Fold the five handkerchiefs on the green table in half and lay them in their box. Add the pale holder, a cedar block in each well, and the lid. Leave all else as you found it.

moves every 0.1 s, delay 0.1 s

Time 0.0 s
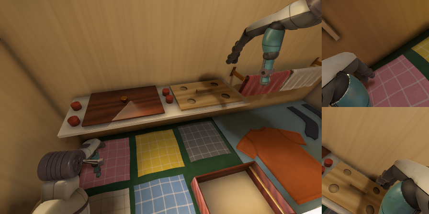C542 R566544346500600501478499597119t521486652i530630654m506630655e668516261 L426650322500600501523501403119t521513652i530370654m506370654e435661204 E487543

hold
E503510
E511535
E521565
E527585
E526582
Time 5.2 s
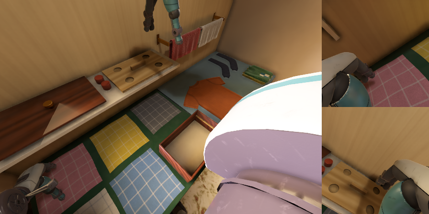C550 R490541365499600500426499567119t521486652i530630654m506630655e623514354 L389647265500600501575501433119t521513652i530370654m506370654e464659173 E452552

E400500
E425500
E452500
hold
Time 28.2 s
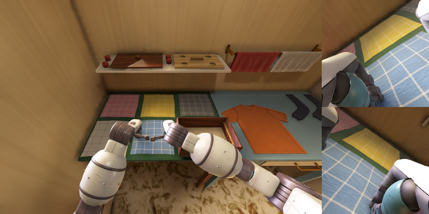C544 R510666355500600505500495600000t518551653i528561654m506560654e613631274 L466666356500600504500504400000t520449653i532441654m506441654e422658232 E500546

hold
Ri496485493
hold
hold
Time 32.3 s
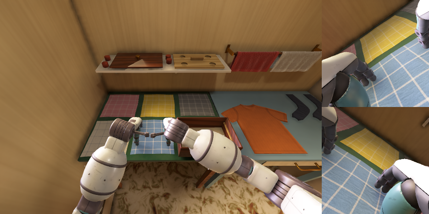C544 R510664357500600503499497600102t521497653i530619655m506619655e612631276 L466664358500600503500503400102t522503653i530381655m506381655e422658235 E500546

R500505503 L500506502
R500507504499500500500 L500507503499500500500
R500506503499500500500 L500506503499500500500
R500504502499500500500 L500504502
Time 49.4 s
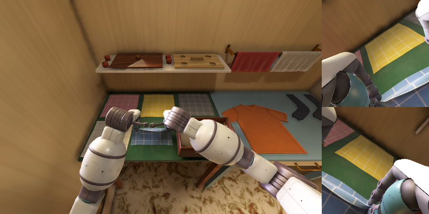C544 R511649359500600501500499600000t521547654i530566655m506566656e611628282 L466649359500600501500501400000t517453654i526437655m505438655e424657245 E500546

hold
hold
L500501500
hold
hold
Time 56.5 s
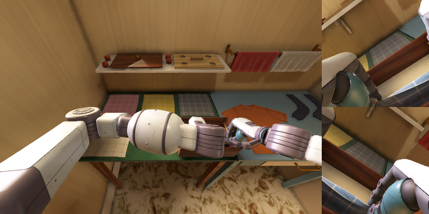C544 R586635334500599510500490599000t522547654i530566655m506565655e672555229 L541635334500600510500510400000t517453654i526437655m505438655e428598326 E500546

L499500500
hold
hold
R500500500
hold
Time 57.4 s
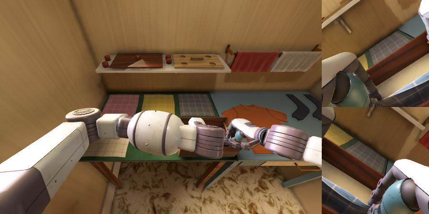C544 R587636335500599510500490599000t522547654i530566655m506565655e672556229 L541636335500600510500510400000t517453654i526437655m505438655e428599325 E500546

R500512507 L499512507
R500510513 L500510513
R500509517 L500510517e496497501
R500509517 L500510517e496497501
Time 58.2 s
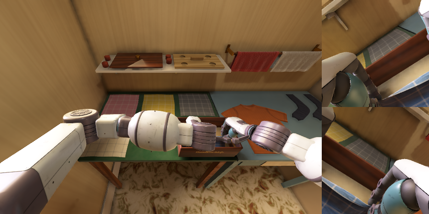C544 R586645344500600510500490600000t522547654i530566655m506565655e667577230 L541645344499599510500510401000t517453654i526437655m505438655e426599324 E500546

R500514512502500500500 L500513513
R500514512502500500500 L500514512502500500500
R500513512502500500500 L500514512502500500500
R500514512503500500500 L500514511503500500500
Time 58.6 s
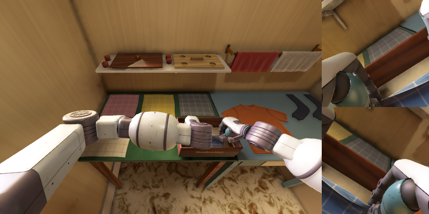C544 R586651350500599512500488599000t522547654i530566655m506565655e664585231 L541651350500599512500512401000t517453654i526437655m505438655e425600324 E500546

R501514512 L499514511
R500514512 L500514511e499501499
R500513512 L499513512e499500500
R500513511 L500512512e499500500
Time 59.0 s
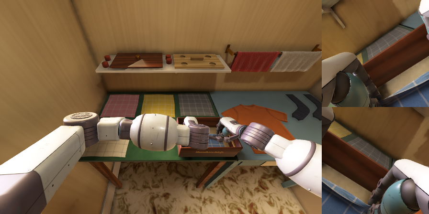C544 R586656355500599514500486599000t522547654i530566655m506565655e661592232 L541656354500599514500514401000t517453654i526437655m505438655e425602323 E500546

R500511508 L499511509
R500507506 L500508507
R500504504
L500502501
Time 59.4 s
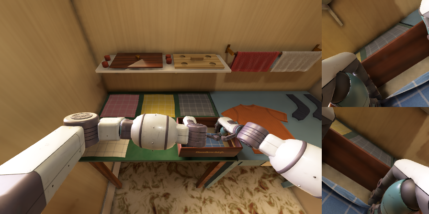C544 R586660358500599514500486599000t522547654i530566655m506565655e659597233 L541660358500599514500514401000t517453654i526437655m505438655e425602322 E500546

hold
hold
hold
R501500500502500500500t503530488i498482492m501490495 L499500501501500500500t507471488i502519492m501509495
R501500501t501518493i499491496m501497497 L499500501502500500500t506482493i503509496m501501497
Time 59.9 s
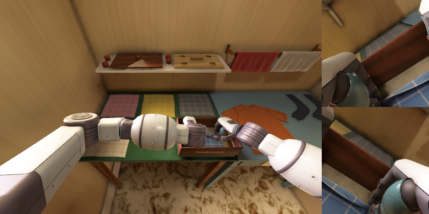C544 R586660358500599514500486599000t522547654i530566655m506565655e658598234 L541660358500599515500515401000t517453654i527437655m505438655e425602322 E500546

R501500501502500500500t500501498i500504499m500507499 L499500501503500500500t504499498i501492501m501489500
R501500501502500500500t500491499i501511500m500512500 L499499501t502508499i498488500m501488500
R501500501503500500500t500488500i500512500m500513500 L499499502502500500500t503512500i498484500m500485500
R501500501503500500500t500489500i500509500m500508500 L499499501502500500500i499487500m500491500
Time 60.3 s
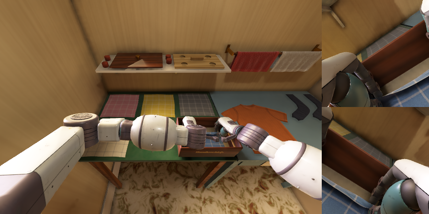C544 R587660359500598518500482598008t521545653i530573655m506574655e658598233 L540660359500598518500518402005t521456653i530431655m506430654e424602322 E500546

Rt500496500i500503500m500503500 L499499501502500500500t500504500i500493500m500491501
Lm500493501
Ri500499500m500499500 Li500501500
Li500501500
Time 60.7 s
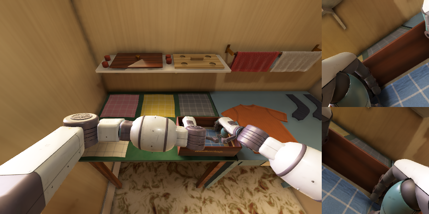C544 R587660359500598520500480598021t521537653i530579655m506579655e658598231 L540660359500598520500520402021t522463653i530421654m506421654e424602322 E500546

Lm500498501
hold
Lm500500501
Lm500502500
R500500501501500500500 L500500501501500500500m500503499
R500500502503500500500 L500500502503500500500m500503499
R500500502504500500500 L500500502504500500500
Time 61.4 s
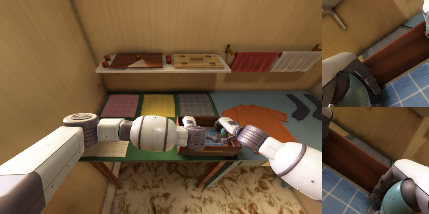C544 R587660359500598520500480598020t521538653i530578655m506578654e658598231 L540660359500598520500520402021t522463653i530422655m506420655e424602322 E500546

R500499502504500500500 L500500502504500500500
R500499502503500500500m500501500 L500500502503500500500
R500500502503500500500 L500500502503500500500
R500500503503500500500 L500500502504500500500
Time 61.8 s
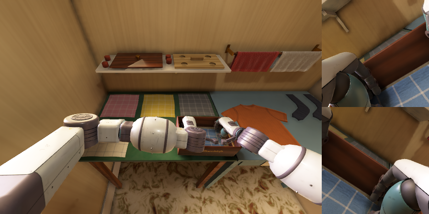C544 R587660360500597525500475597019t521538653i530578655m506577654e657600230 L540660360500597525500525403020t522463653i530422655m506422654e424603322 E500546

R500500502503500500500m500502500 L500500502
R500499502503500500500 L500500502502500500500
Rm500502501 Le501496502
L500500500
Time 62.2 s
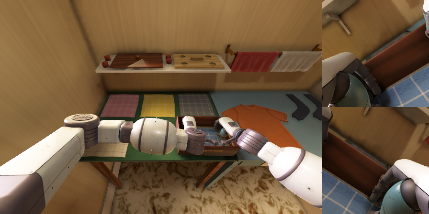C544 R587660361500596529500471596020t521538653i530578655m506578654e657601228 L540660361500596529500529404020t522463653i530422655m506422654e424603322 E500546

hold
hold
hold
R500495498499500500500m500499500 L500494498
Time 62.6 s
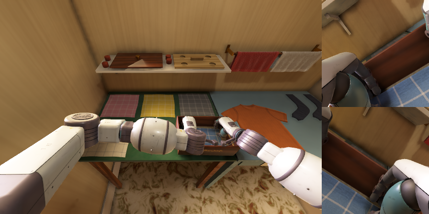C544 R587660361500595530500470595021t521538653i530578655m506579655e657602228 L540660361500596529500529404020t522463653i530422655m506422654e425602322 E500546

R500489497498500500500 L500488497499500500500
R500481496498500500500e510482506 L500481496498500500500
R500476496497500500500 L500477496497500500500
R500472498496500500500 L500472498496500500500e499487507
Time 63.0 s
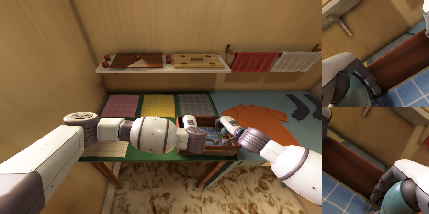C544 R587656360500596528500472596020t521538653i530578655m506578655e658598229 L540656360500596528500528404020t522463653i530422655m506422654e424601323 E500546

R500468500495500500500t500499500i500502500m500502499 L501469500495500500500t500503500i500497500m500497500e500483508
R500466503495500500500t500495500i500505500m500505499 L501465504495500500500t500506500i500494500m500493500e500481509
R499465506494500500500t500492500i500508500m500508500 L501465506494500500500t500509500i500491500m500490500e501483509
R499467509494500500500t500489500i500510500m500510500 L501466509494500500500t500511500i500489500m500489500e501484509
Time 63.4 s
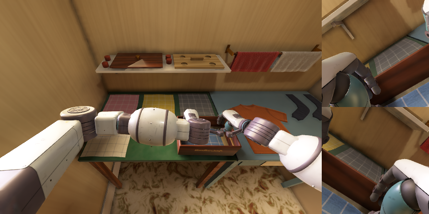C544 R587644360500597523500477597023t521536653i530580655m506580654e662590233 L540644360500597522500522403025t521465653i530419655m506419654e424596326 E500546

R499472510494500500500t500489500i500511500m500511500 L501472510494500500500t500511500i500489500m500489500e502486507
R499483513495500500500t500488500i500511500m500511500 L501484513495500500500t500511500i500489500m500489500e502490505
R500492517496500500500t500488500i500511500m500511500 L502493517497500500500t500511500i500489500m500489500
R501500522497500500500t500488500i500511500m500511500 L502499522497500500500t500512500i500489500m500489500
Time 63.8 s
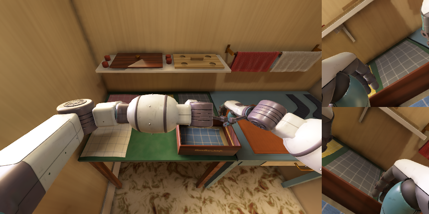C544 R587632363500599515500485599049t521523653i530593655m506593654e662587241 L541632363500599515500515401052t521478653i530406655m506405654e424590329 E500546

R501500528498500500500t500489500i500511500m500511500 L503500528497500500500t500512500i500489500m500489500
R501500533498500500500t500489500i500511500m500511500 L503499533t500512500i500489500m500489500e505492504
R501500535498500500500t500489500i500511500m500511500 L504500535498500500500t500511500i500489500m500489500e506491505
R501500536498500500500t500488500i500511500m500511500 L503499536498500500500t500511500i500489500m500490500e506491505
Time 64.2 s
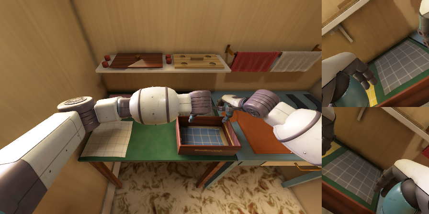C544 R587632374500599511500489599077t521509653i530607655m506607654e657594250 L542632374500599510500510401080t521492653i530392655m506391654e426588330 E500546

R501500535498500500500i500508500m500509500 L503501535e507494503
R501501532m500505500 L502501532499500499500e506495503
R502502530499500500500 L502502529499500499500
R502508526i500501500 L502507527499500499500
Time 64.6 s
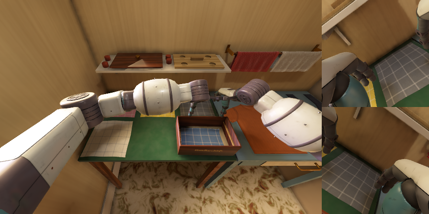C544 R587632388500600508500492600101t521497653i530618655m506619654e650599262 L543632388499600508500508400101t521503653i530381655m506382654e429585332 E500546

R502511526499500500500 L502511526499500500500
R502516525499500499500 L501517525499500500500
R501519525 L502520525e509503500
R501521525499500500500 L501522524499500499500e510503500
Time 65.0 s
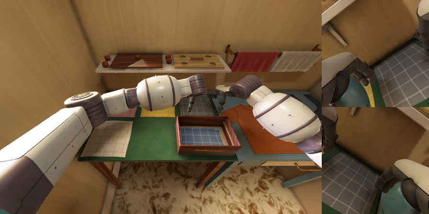C544 R588637398500600505500495600101t521497653i530619655m506619654e644603270 L544636398499600505500505400102t521504653i530381655m506381654e433585332 E500546

R502523524 L501522524
R502522524499500500500 L500522524
R501522524 L501522524500500500500
R500519525 L500520525499500500500
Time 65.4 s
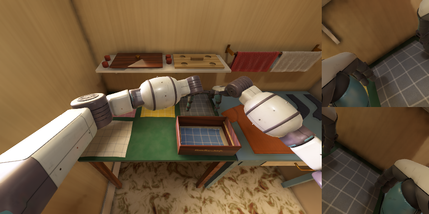C544 R589646408500600503500497600101t521497653i530619655m506619654e638606276 L545645408500600503500503400102t521504653i530381655m506381654e438587332 E500546

R500518525500500500500 L500519525
R501516525 L500517525e515500500
R500517525499500499500 L500516525500500499500e516499501
R500515525 L500514524
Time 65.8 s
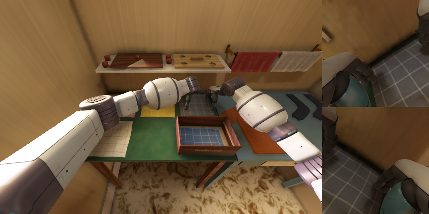C544 R589653418500600502500498600101t521497653i530619655m506619654e631609284 L545653418500600502500502400102t521504653i530381655m506381654e444588332 E500546

R500515522 L499515522500500500500
R500511518500501500500 L500512518500500500500
R500507513 L500508513
R500503507 L500504506
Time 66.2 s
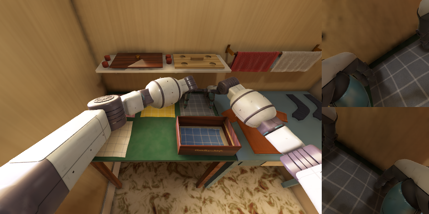C544 R589659427500600500500500600101t521497653i530619655m506619654e624609291 L545659427500600500500500400102t521504653i530381655m506381654e452588332 E500546

R500501502 L500501502
hold
hold
hold
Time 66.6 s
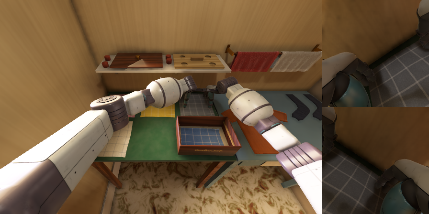C544 R589660429500600501500499600101t521497653i530619655m506619654e622609293 L545660429500600501500501400102t521504653i530381655m506381654e453588332 E500546

R501503500 L501503501
R502506501 L502506501
R502509501 L502509501
R502509501 L502509501
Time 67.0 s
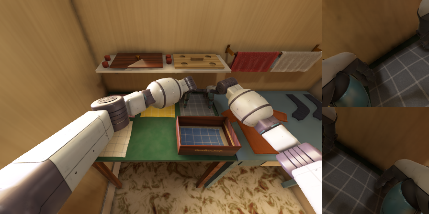C544 R590661429500600501500499600101t521497653i530619655m506619654e622610292 L545661429500600501500501400102t521504653i530381655m506381654e454589331 E500546

R502508501 L503508501
R503508501 L503508501
R503508500 L503508501
R503508500e502499500 L502508501
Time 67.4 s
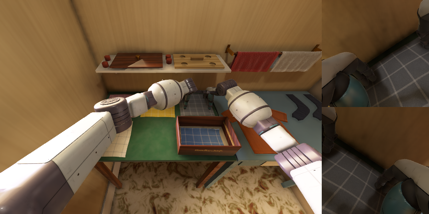C544 R590664430500600501500499600101t521497653i530619655m506619654e621611292 L546664430500600501500501400102t521504653i530381655m506381654e456590331 E500546

L501505501
hold
hold
Lm500499500
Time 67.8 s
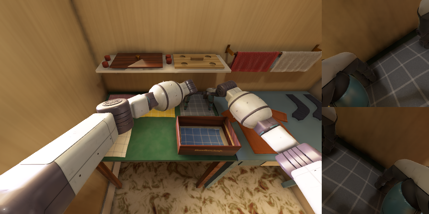C544 R591666430500600501500499600101t521497653i530619655m506618654e622610292 L547666430500600501500501400102t521504653i530381655m506381654e458591330 E500546

hold
Rt500503500i500498500m500496500 Lt500495500i500503500m500504500
Rt500505500i500496500m500495500 L500501500t500493500i500504500m500505500
L500501500500500500500i500504500m500505500
R500502500t500504500i500496500m500494501 Lt500494500i500504500m500505500
Rt500504500i500496500 Lt500494500i500505500m500505500
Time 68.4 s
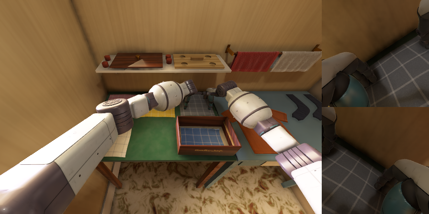C544 R591666430500600501500499600094t521502653i530615655m506616654e622610292 L547666430500600501500501400092t521497653i530385655m506385654e458591330 E500546

Rt500504500i500496500m500495501 Lt500494500m500505500
Rt500504500i500496500m500495500 Lt500494500i500505500m500505500
Rt500504500i500496500 Lt500494501i500505500m500505501
Rt500504500i500496500m500495500 Li500505500m500505501
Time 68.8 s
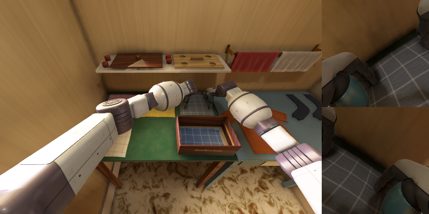C544 R591666430500600502500498600086t521506653i530610655m506614654e622610292 L547666430500600501500501400081t521492653i530391655m506390654e458591330 E500546

Rt500504500i500496500m500495500 Lt500495500i500505500m500505500
Rt500504500i500496500m500495500 Lt500497500i500505500m500505500
Rt500504500i500496500m500495500 Li500505500m500505500
Rt500504500i500496500m500495500 Lt500496500i500505500m500505500
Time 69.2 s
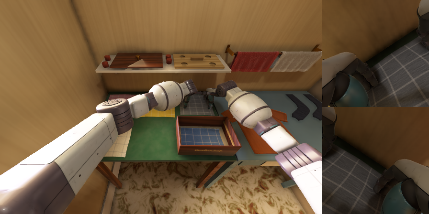C544 R591666430500600501500499600079t521509653i530605655m506610654e622610292 L547666430500600501500501400072t521489653i530397655m506395654e458591330 E500546

Rt500504500i500496500m500495500 Li500505500m500505500
Rt500504500i500496500m499495500 Li500505500m500505500
Rt500505500i500495500m499495500 Lt500496500i500505500m500505500
Ri500495500m500495500 Lt500496500i500505500m500505500
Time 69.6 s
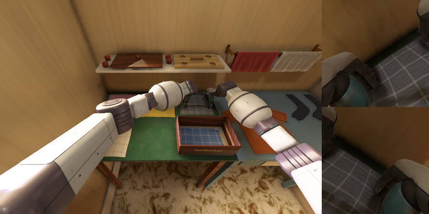C544 R591666430500600501500499600071t521512653i530601655m506606654e622610292 L547666430500600501500501400065t521487653i530403655m506399655e458591330 E500546

Rt500504500i500495500m500495500 Lt500495500i500505500m500505500
Rt500504500i500495500m500495500 Li500505500m500505500
Rt500504500i500495500m500495500 Lt500495500i500505500m500505500
Rt500504500i500495500m500495500 L500502501t500495500i500505500m500505500
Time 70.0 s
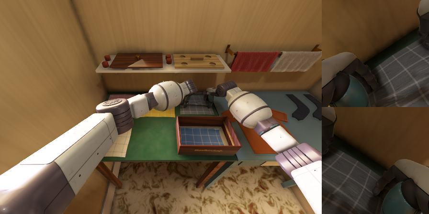C544 R591666430500600501500499600063t521516653i530597655m506601654e622610292 L547666430500600501500501400056t521484653i530410655m506405655e458591330 E500546

Rt500504500i500494500m500495500 Lt500495500i500505500m500505500
Rt500504500i500494500m500495500 Lt500494500i500506500m500505500
Rt500504500i500494500m500495500 Li500506500m500505500
Rt500504500i500493499m500495500 Lt501494500i500506500m500505500
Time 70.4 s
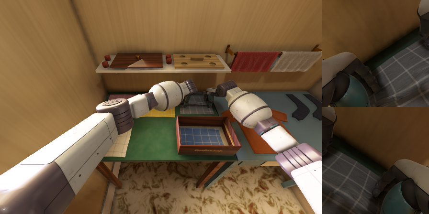C544 R591666430500600501500499600053t521519653i529593655m506594654e622610292 L547666430500600501500501400046t521480653i530416655m506411655e458591330 E500546

R500502500t500504500i500493499m500495500 L500501501t501494500i500506500m500505500
R500501500t500505500i500494500m500495500 L500500501t500493500i500506500m500505500
R500499500i500496500m500495500 L500499501t500493500i500506500m500505500
Rt500505500i500496500m500495500 Lt500493500i500506500m500505500
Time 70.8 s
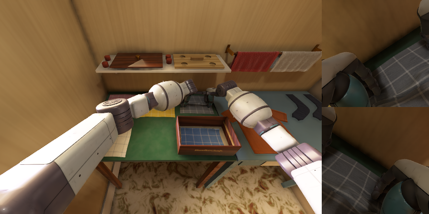C544 R591666430500600501500499600043t521523653i529585655m506588654e622610292 L547666430500600501500501400034t521474654i530423655m506417655e458591330 E500546

Rt500505500i500495500m500496500 L500499500t500493500i500506500m500505500
Rt500505500i500495500m500495500 Lt500493500i500506500m500505500
Rt500505500i500495500m500496500 Lt500493500i500507500m499505500
Rt500505500i500495500m500495500 Lt500493500i500507500m499505500
